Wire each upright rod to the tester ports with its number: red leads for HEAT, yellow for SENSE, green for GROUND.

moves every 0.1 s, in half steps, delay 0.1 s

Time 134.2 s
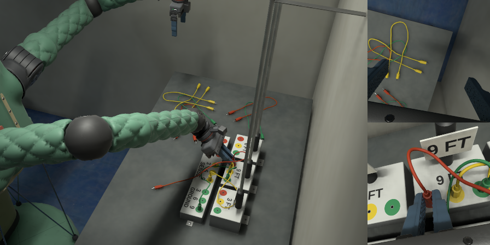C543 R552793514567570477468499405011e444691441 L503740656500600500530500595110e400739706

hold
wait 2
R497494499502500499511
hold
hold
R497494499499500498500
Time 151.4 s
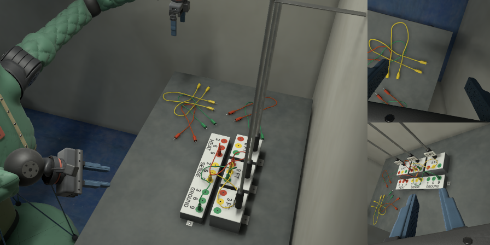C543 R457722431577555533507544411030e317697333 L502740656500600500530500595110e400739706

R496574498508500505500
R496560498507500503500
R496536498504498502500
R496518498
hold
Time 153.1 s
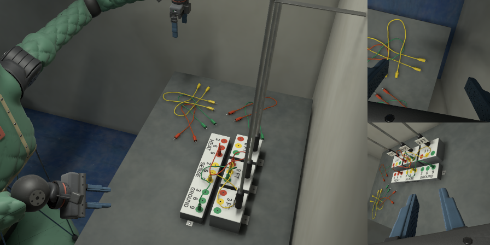C543 R456738430574556537506550413030e317704331 L504742656503600503533496594110e400739706

L509506499506506494500
L510508501505506492500
L510508501505508492500
Re508494502 L512508500507508493500e506504498
L513508499509508492500
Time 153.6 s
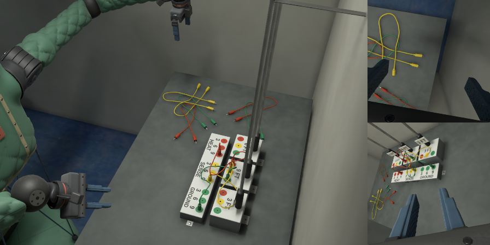C543 R456738430574556537506550413030e317704331 L508745656511599508540488591110e400740706

L515510497510510489500
L515512497508512490500
L516510499508512490500
L518510498511512491500e505500497
L518510495512514490500e508502497
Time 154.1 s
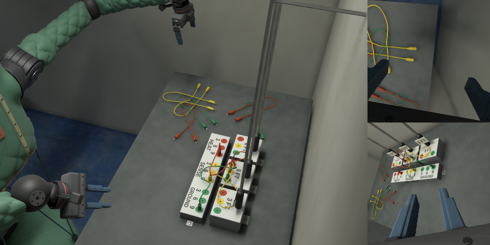C543 R456738430574556537506550413030e317704331 L513749656520597515547478585110e400743705

L518508495511514488500e503504498
Re509498499 L520510494514516489500e506502498
L520508494514518489500e508498497
L522512493514518489500e508504497
L522506490516518488500e509500496
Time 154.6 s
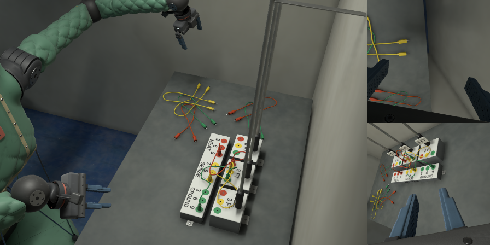C543 R456738430574556537506550413030e317705331 L520753655533592523557462573110e401746705

L522504490517518486500e503500498
L523504488517520486500e506500498
L524506485519522488500e509502496
L524506482520524487500e508500497
L526494481521524484500e508492497
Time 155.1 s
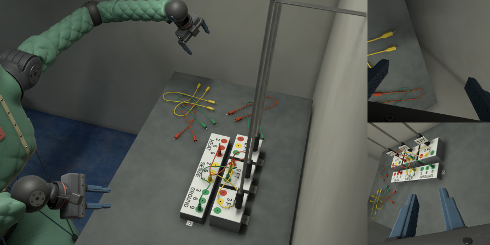C543 R456737430574556537506550413030e317704331 L527754652549582530563443553110e402749704

L524502478522524486500e509498496
L526494474525526487500e513496494
L525490469526528485500e513492494
L526490467528530484500e511488495
L529480464531532482500e509478499
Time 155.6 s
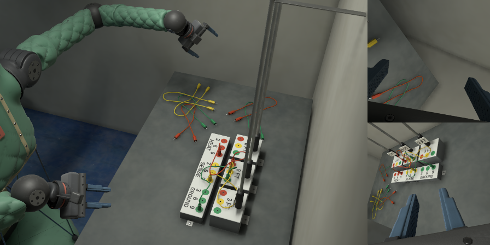C543 R456738430574556537506550413030e317704331 L535754644567567533564426520110e405751703

L533466462538538481500e509466499
L536456460546544480500e506452501
L537440462555548479500e498424508
L533434467561552477500e492416505
L525430472564552478500e481430507
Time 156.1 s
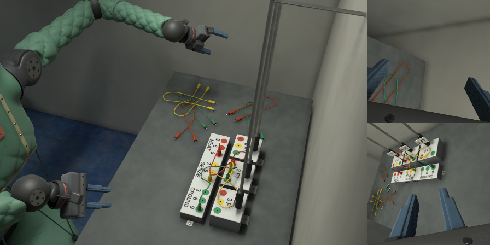C543 R456738430574556537506550413030e317705331 L546742633589538524545421459110e404733704

L516436478565548482500e481436503
L510440482567546483500e473436506
L504450483569546482500e469440503
L494456487569544482500e466452503
L488470489565538482500e469468503
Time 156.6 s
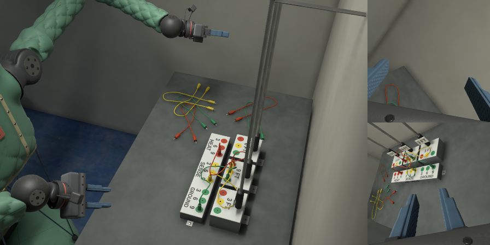C543 R456738430574556537506550413030e317705331 L549729628599514499504462408110e394713705

L487478491557534482500e475490506
L487490491549530483500e483508506
L488498489541524483500e490518506
L489504486540522484500e496524505
L489502483535522485500e497528507
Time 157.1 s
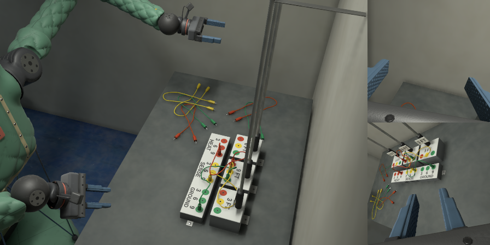C543 R456738430574556537506550413030e317704331 L547727626597504476476510403110e387712707

L489508479535522485500e503532505
L487512475535520485500e507532503
L487516475535520485500e505534504
L485518474535520485500e508532502
L486522471538522485500e511534502
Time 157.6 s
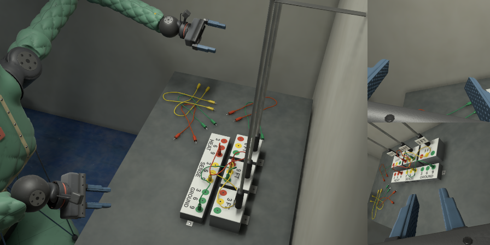C543 R456738430574556537506550413030e317705331 L544731619591501458462545419110e387720708

L486526471538522485500e513532501
L484528472537522483500
L484534472538520485500
L484532472538520485500
L483536473536520486500
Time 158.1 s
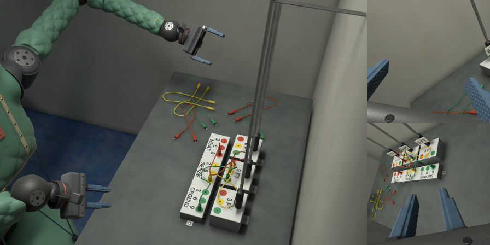C543 R456738430574556537506550413030e317704331 L540741612581507442458575449110e388727709

L483536473538520485500
L484540475539522487500
L485544476537522488500
L487542480536520486500e519520497
L485544481538520485500e521520496
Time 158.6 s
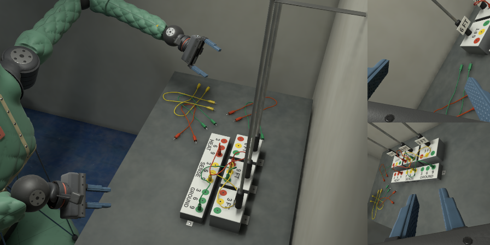C543 R456738430574556537506550413030e317704331 L537753605571520432463592488110e391732708

L488540484537518488500e521516496
L489542486537520488500e521514496
L487542487536520489500e523514495
L488542489536520489500e523514495
Re507496500 L490540492534518490500e522514493
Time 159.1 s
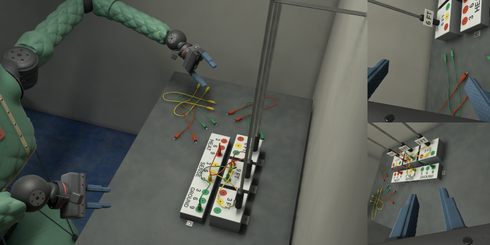C543 R456738430574556537506550413030e317705331 L534765602561536429475593527110e394735708

L491542497534518490500e522512493
L492538498536518489500e522508493
L493540500534516490500e522506493
L495536503534516490500e522506493
L494534506532516491500e522506493
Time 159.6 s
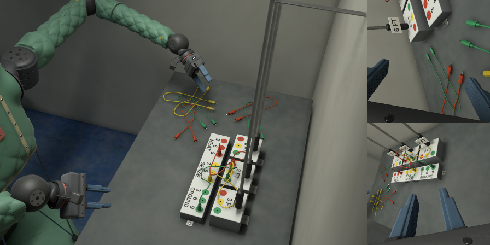C543 R456738430574556537506550413030e317705331 L533777602554553435491581558110e398737706

L495532508533516493500e522504493
L498530511532516494500e522504493
L498528511529516493500
L499526513529514493500
L499522513529512493500
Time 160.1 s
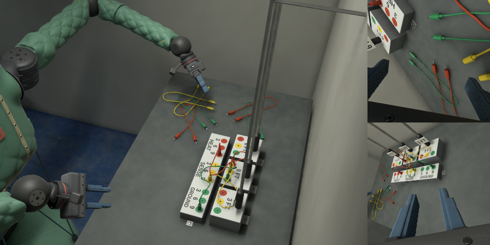C543 R456738430574556537506550413030e317705331 L533786605549567444506561579110e401738705

L498520516527512494500
L499518517527512494500
L501516516526512495500
L501514516524510497500
L502512518523510495500e517496494
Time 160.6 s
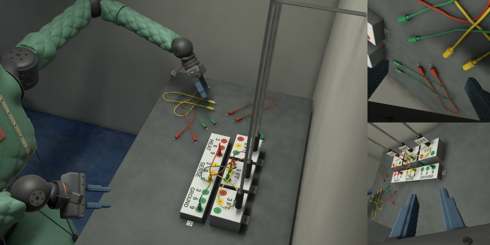C543 R456738430574556537506550413030e317705331 L533792610547577457518539590110e403738704

L502510518521510496500e516496495
L502508518521508496500e517498494
L501508516519506497500e515504493
L501504516518506498500e514504496
L501504516518508498500e514504496
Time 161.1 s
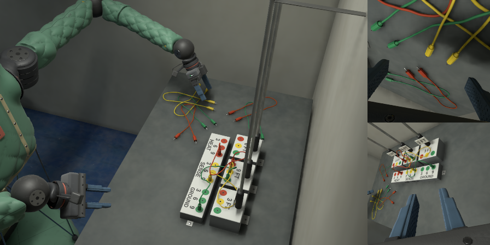C543 R456738430574556537506550413030e317704331 L534796615547583469527521594110e405737704

L503502515518506498500e514502496
L503502515515504497500e514502496
L501500513513504499500e512502497
L500500512511504498500e512502497
L499498510511504498500e511500498
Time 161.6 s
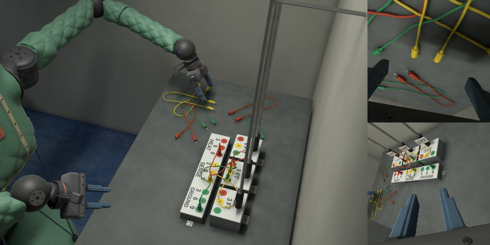C543 R456738430574556537506550413030e317704331 L535797619547586478532507594110e406737703

L501498509509504499500e512500497
L500498507507502500500e512502497
L499498506506502498500e509502496
L499496503506502498500e509502496
L499496503e509502496
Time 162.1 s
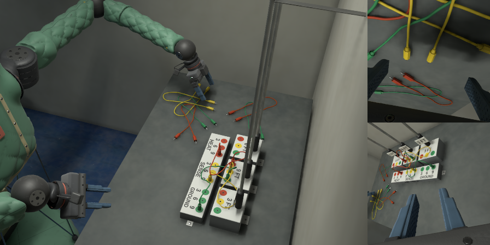C543 R456738430574556537506550413030e317704331 L536797621547587482534501594110e407737703

Le509502496
Re507496503 Le509486496
hold
hold
hold
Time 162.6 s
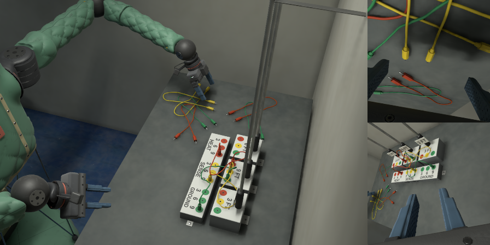C543 R456738430574556537506550413030e317704331 L536797621547587483534500594110e407736703

L500502500500500496460
L503510498497502492460
L507522496493502485460
L511528495491502479460
L511534495492502477460
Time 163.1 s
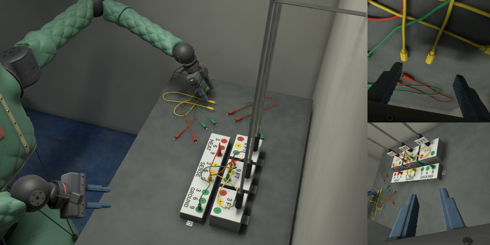C543 R456738430574556537506550413030e317704331 L538802620555581479536500593055e405737704

L511534495492504477475
L508530495494502483500
L505522497495502489500
L502510496
L499506498501500497500
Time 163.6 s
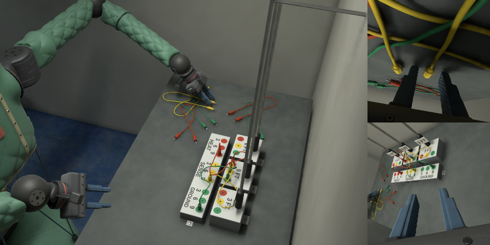C543 R456738430574556537506550413030e317704331 L540810620565571473538500593030e404738704

hold
hold
hold
L497498499500500500470
hold
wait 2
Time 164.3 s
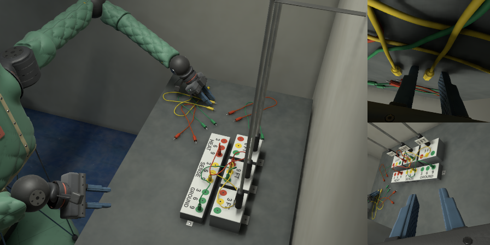C543 R456738430574556537506550413030e317704331 L540811619566570473538500593012e404738704

hold
hold
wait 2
L498488501
L498476501500498500500
L497456499497496502500
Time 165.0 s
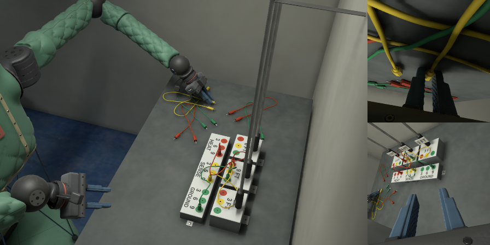C543 R456738430574556537506550413030e317704331 L540810620566571474537500593011e404738704

L494440499492492503500
L483426496489488505500
L472418497485484507500
L456414498483480506500
L442414495481480507500
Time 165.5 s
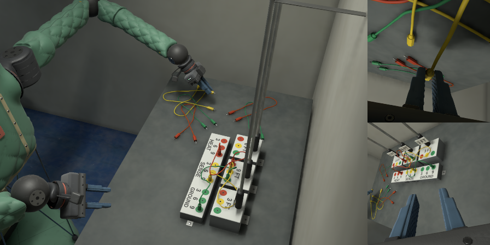C543 R456738430574556537506550413030e317704331 L536792619565571474526511596011e396738707

L433414496481480507500e453514511
L430414495481480507500e455516512
L431412492481478507500e462518508
L438412492481478507500e473512506
L450404489481480507500e486502504
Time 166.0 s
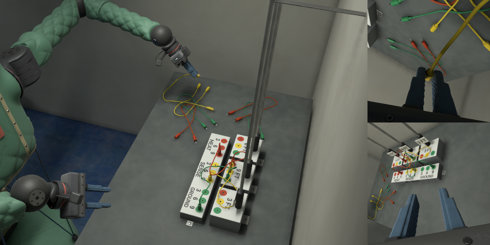C543 R456737430574556537506550413030e317704331 L518769618566571475505529595011e383743710

L463406486481480507500e504498500
L479410485483482506500e518494498
L490420488484484505500e528490492
L494440490489488505500
L495456492492492503500
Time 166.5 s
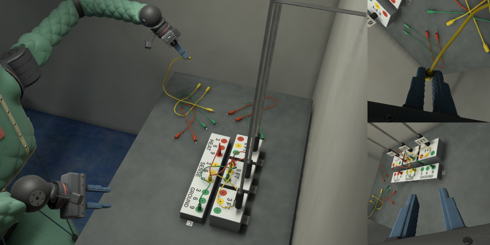C543 R456737430574556537506550413030e317703331 L511746615566571474487544589011e385741710

L495480496
hold
hold
hold
hold
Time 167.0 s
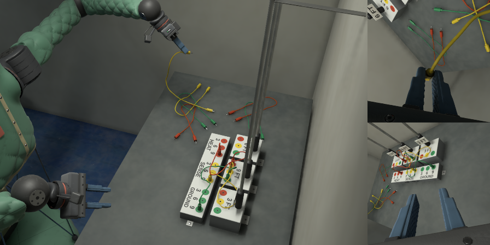C543 R456738430574556537506550413030e317703331 L511743615566571474485546587011e386741710

hold
L496494498
L494492499
L494494499
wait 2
L497482495498496501500
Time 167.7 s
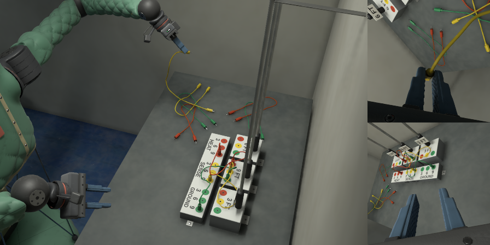C543 R456738430574556537506550413030e317703331 L510742615566571474485546587011e386741710

L496466493494494502500
L494446490491490504500
L492426488489486505500
L492406484484482505500
L491396479481480507500
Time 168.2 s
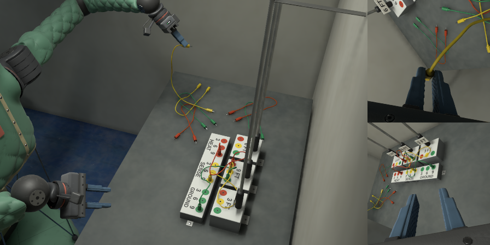C543 R456738430574556537506550413030e317703331 L510729612566571475475552582011e392737708

L490388480481478507500
L489388479481478507500
L488400474480480506500
L485410465480478506500
L476436449481478507500
